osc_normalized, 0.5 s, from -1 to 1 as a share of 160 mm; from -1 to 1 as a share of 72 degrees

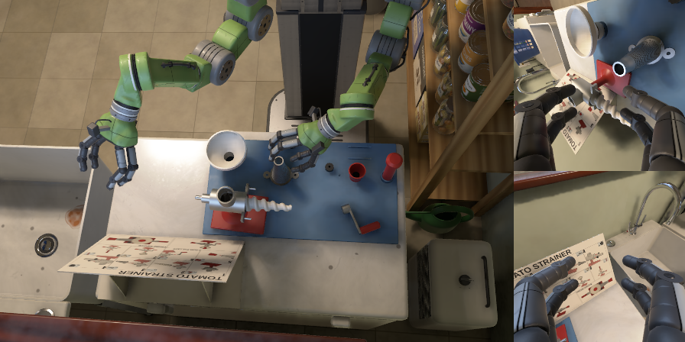R 573 -483 408, 71 -41 -57, -50 -87 0, 64, tips 18 -40 147, 18 40 146, -18 40 146, -18 -40 146. L 443 -85 203, 29 -70 -65, 11 70 -71, 64, tips 18 39 146, 18 -40 146, -18 -41 146, -18 40 147. Base. Camera 916 -2 1424, -33 -12 -94, -7 99 -10

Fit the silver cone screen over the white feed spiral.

[0.000, 0.000, 0.000, 0.000, 0.000, 0.000, -0.02, 0.000, 0.000, 0.000, 0.000, 0.000, 0.000, 0.000, 0.000, 0.000, 0.000, 0.000, 0.000, -0.102, 0.062, -0.067, -0.248, 0.280, 0.216, -0.02, 0.000, 0.000, 0.000, 0.000, 0.000, 0.000, 0.000, 0.000, 0.000, 0.000, 0.000, 0.000, 0.000, 0.000, 0.000]
